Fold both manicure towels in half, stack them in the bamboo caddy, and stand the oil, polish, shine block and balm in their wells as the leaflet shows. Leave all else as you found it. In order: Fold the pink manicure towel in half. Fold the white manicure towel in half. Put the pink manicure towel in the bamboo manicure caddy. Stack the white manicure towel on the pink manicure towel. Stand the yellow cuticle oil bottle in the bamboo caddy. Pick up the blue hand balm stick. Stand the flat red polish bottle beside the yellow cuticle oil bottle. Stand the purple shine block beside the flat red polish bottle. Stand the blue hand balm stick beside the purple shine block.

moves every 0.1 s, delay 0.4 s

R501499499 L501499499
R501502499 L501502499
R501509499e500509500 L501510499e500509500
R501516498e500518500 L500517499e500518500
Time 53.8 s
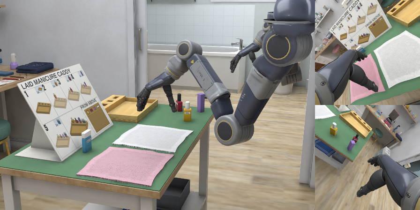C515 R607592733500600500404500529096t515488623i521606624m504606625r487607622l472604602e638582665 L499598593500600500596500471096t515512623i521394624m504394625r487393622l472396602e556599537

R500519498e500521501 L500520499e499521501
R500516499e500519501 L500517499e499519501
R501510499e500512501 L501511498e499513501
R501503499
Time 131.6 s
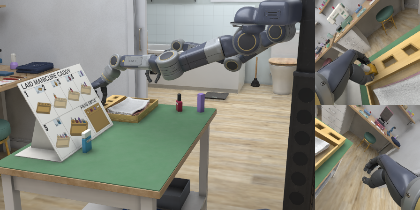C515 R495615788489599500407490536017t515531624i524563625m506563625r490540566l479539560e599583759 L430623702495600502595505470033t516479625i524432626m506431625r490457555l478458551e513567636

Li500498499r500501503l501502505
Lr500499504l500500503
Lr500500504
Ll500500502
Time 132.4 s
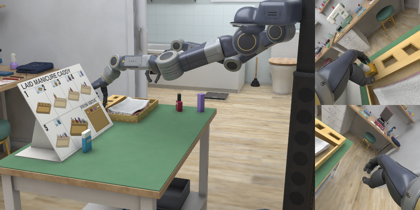C515 R495615788489599500407490536017t515531624i524563625m506563625r490540566l479539560e599583759 L430623702495600502595505470051t516486625i524421625m506421625r490459564l478460557e513567636

L505470495
L511470489
L518477481t499495500i500505500m500505500e498497470
L525486472
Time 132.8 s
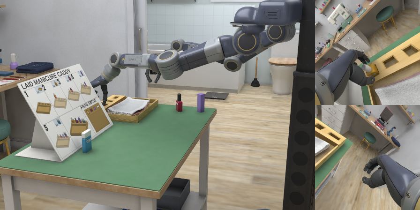C515 R495615788489599500407490536017t515531624i524563625m506563625r490540566l479539560e599583759 L430618701495600502595505470051t516486625i524421625m506421625r490460565l478460559e512565634

L531495464t500495500i500505500m500505500
L534500459t500497499i500501500m500501500
L533502457t501493499i499503500m500503499r500500499l500500499e517514454
L531503455499501499500t500498500i500501500m500502500r499500500l500499500e520511455
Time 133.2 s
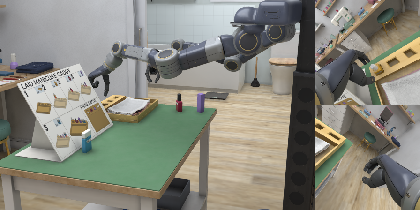C515 R495615788489599500407490536017t515531624i524563625m506563625r490540566l479539560e599583759 L436607695495600502595506470046t515484625i524423625m506423625r490460566l479461560e512565620

L527504453t500494499i500504499m500504499r500500499l500499499e523512458
L522504451t500501500i500501500m501500500r500500501l500500501e526512461
L517503449t500502500e528509464
L513503448500501499500i500499501
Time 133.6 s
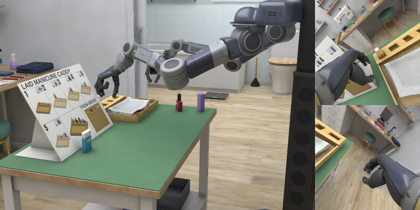C515 R495614788489599500407490536017t515531624i524563625m506563625r490540566l479539560e599583759 L449607677494600502595506470035t515478624i523427625m506427625r490460565l479461559e519571599

L507503447i500499500
L500502447499501499500
L494502448e520497480
L489502448e516495484
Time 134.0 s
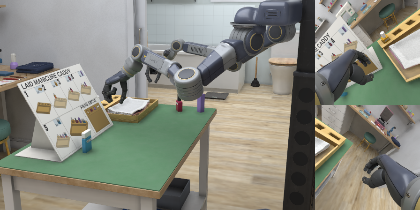C515 R495614788489599500407490536017t515531624i524563625m506563625r490540566l479539560e599583759 L457609655495600502595505469034t515478624i524428625m507428625r490460566l479461560e532576581

L485502449500500499500e510495489
L480502451e504494493
L476501453e497492497
L473501455e492491501
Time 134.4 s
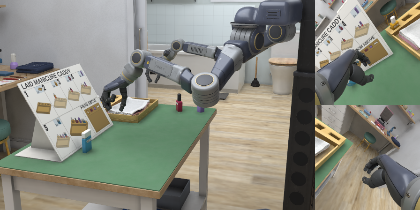C515 R495615788489599500407490536017t515531624i524563625m506563625r490540566l479539560e599582759 L456610632496600501595504468036t515479624i524428625m507428625r490460566l479461560e542576572

L473501458499501500500e488490504
L476501464e486491506
L481500472e487493507
L488500481e491494505
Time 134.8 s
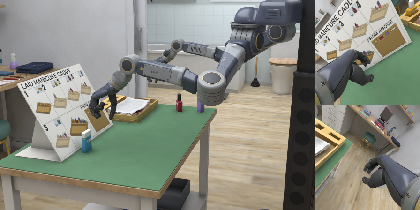C515 R495615788489599500407490536017t515531624i524563625m506563625r490540566l479539560e599583759 L446611611497600501595503468036t515479624i524428625m507428625r490460566l479461560e542573570

L494499490
L499499496500500501500
hold
hold
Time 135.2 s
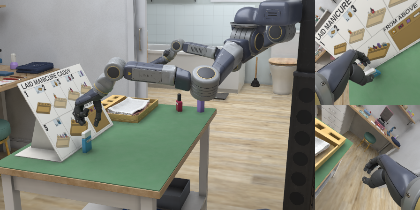C515 R495615788489599500407490536017t515531624i524563625m506563625r490540566l479539560e599583759 L436612596498600501594503467036t515479624i524428625m507428625r490460566l479461560e537570572

hold
hold
hold
L502498501
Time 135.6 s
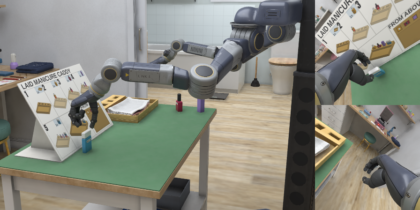C515 R495615788489599500407490536017t515531624i524563625m506563625r490540566l479539560e599583759 L435612594497600501594503467036t515479624i524428625m507428625r490460566l479461560e537569572

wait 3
L502503500
L502509501
L501517501500501500500
L501522501
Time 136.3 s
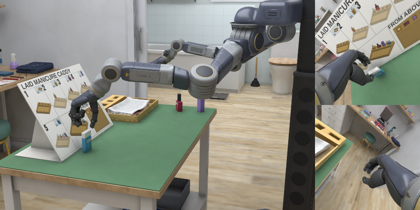C515 R495615788489599500407490536017t515531624i524563625m506563625r490540566l479539560e599583759 L435612595497600501594503467036t515479624i524428625m507428625r490460566l479461560e537569572

L501522501
L501518501
L501511501
L502505500
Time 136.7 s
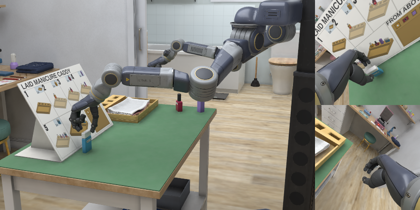C515 R495615788489599500407490536017t515531624i524563625m506563625r490540566l479539560e599583759 L435619595497600501594503466036t515479624i524428625m507428625r490460566l479461560e537573574

L502501500
hold
Lt500496500i500504500m500504500
Lt500495500
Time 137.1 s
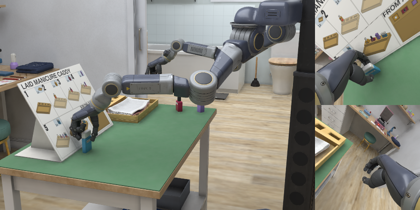C515 R495615788489599500407490536017t515531624i524563625m506563625r490540566l479539560e599583759 L435625595497600501594503466036t515479624i524428625m507428625r490460566l479461560e537576575

Li500504500m500504500
Lt500496500i500504500m500504500
Lt500497500i500504500m500504500
Lt500497500i500505500m500504500
Lt500496500i500505500m500504500
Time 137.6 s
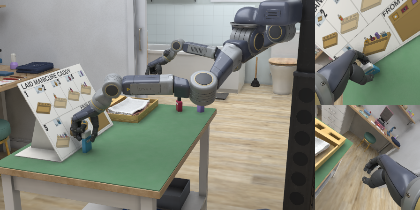C515 R495615788489599500407490536017t515531624i524563625m506563625r490540566l479539560e599583759 L435625595497600501594503466029t515475624i524431625m507431625r490460566l479461560e538576575

Li500505500m500504500
Lt500496500i500505500m500504500
Lt500496500i500505500m500504500
Lt500501500i500501500m500505500
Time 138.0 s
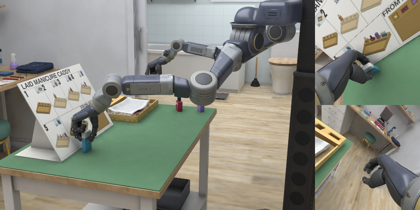C515 R495615788489599500407490536017t515531624i524563625m506563625r490540566l479539560e599583759 L435625595497600501594503466020t515471624i524436625m507436625r490460566l479461560e538576575

Lt500495498i499502499m499502499r500500499l500500499
Lt501489497i499504498m499503498r500500497l500500497
Lt501484495i499506498m499504497l501500497
Lr500500497l501499497
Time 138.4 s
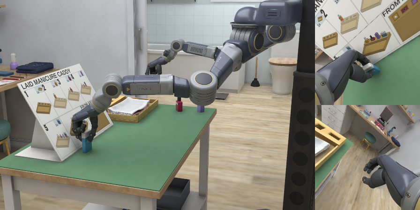C515 R495615788489599500407490536017t515531624i524563625m506563625r490540566l479539560e599583759 L435625595497600501594503466013t515469625i524441626m507440625r490460566l479461560e537576575

Li499507498m500506498r500500497l501499497
Lt501487496r500500497
Li499508497m500507497r500500497l500500498
hold
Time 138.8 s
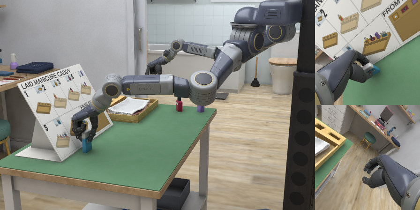C515 R495615788489599500407490536017t515531624i524563625m506563625r490540566l479539560e599583759 L435625595497600501594503466011t515467624i524441625m506441625r490460563l479461557e538576575

R502499499 L501498500r500499497l500500498
R504499495500499500500 L502494501500501500500
R508499488500497500500t500495500i500505500m500505500 L505490504
R513497477500494499500t500486500i500514500m500514500 L511485510500502500500r500499499l500499499
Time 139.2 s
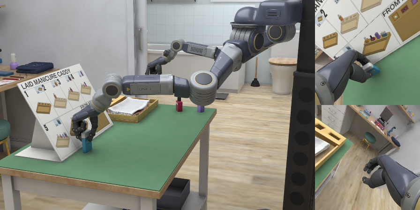C515 R495615788489599500407490536017t515531624i524563625m506563625r490540566l479539560e599583759 L435625595497600501594503466011t515467624i524441625m507441625r490460560l479460554e538576575

R518497468500491499500 L518481518499503500500e508496491
R521496459500489499500 L526480527499505499500e512497489
R524496453500488498500 L533481533500506499500r499499499l500499499e514501490
R525496450500488498500 L536482537500507499500e514503492
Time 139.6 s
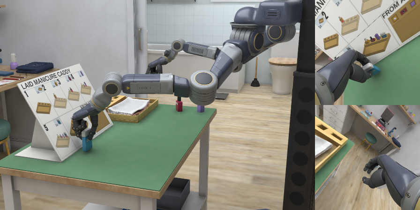C515 R497614784490599500406490533022t514528624i524566625m506566625r490540566l479539560e602586759 L436623596497600501594503465011t515467624i524441625m507441625r490459558l479460552e539575574

R525496450500487498500 L537483539500507499500e511502494
R525496451500487498500 L538484540500507499500e509502495
R525496451501487498500 L537484539500507499500e505501497
R525497450501487498500 L533485535500507499500e502499498
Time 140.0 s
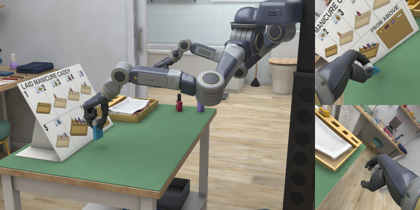C515 R506613765492600499402492517044t514517624i524576625m506576625r490540566l479539560e609594756 L448615608498600501591502458011t515467624i524441625m507441625r490458557l478458551e545575569

R524496451500487498500 L528487529500506499500
R522496456500489498500 L521491521500504499500
R519497462500491499500 L513494513500502499500
R514498473500493499500 L507496507
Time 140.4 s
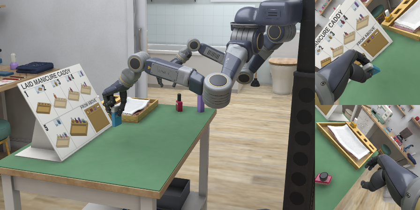C515 R517611744494600499400494498044t514517624i524576625m506577625r490540566l479539560e614600752 L464608625499600500586501449011t515467624i524442625m507441625r490458556l478458551e548576567

R509499484500495499500 L503498502500501500500
R505499493
hold
hold
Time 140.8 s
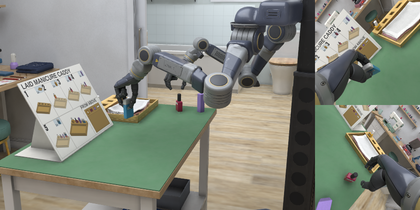C515 R525610725496600499402496482044t514517624i524576625m506577625r490540566l479539560e615603748 L471605633500600500583500445011t515467624i524442625m507441625r490458556l478458551e548576567

hold
hold
hold
R501500501
R501500502
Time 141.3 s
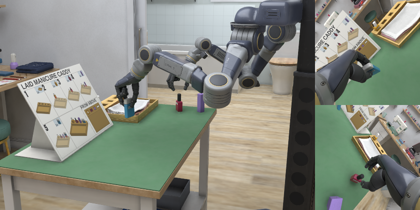C515 R527610722497600499402497479044t514517624i524576625m506577625r490540566l479539560e615603748 L472605633500600500583500444011t515467624i524442625m507441625r490458556l478458551e548576567

hold
Lt502487496r500499499
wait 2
R502504500
R502511499500499500500
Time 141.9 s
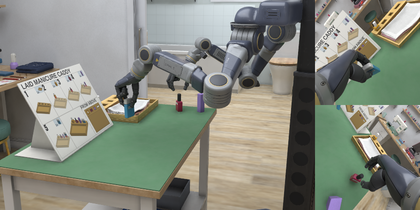C515 R527610723497600499402497479044t514517624i524576625m506577625r490540566l479539560e615603748 L472605633500600500583500444011t515467624i524442625m507441625r490458556l478458551e548576567

R501521499
R501529499500498500500e513509494
R501529499e514508494 L501499501
R501524500
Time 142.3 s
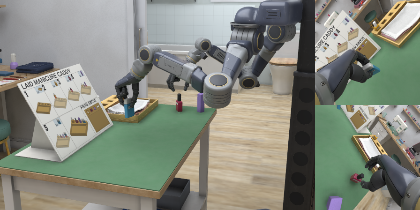C515 R527612723497600499402497479044t514517624i524576625m506577625r490540566l479539560e616604747 L472605633500600500583500444011t515467624i524441625m507441625r490457556l478458551e548576567

R502516500
R502509501
hold
R501500500
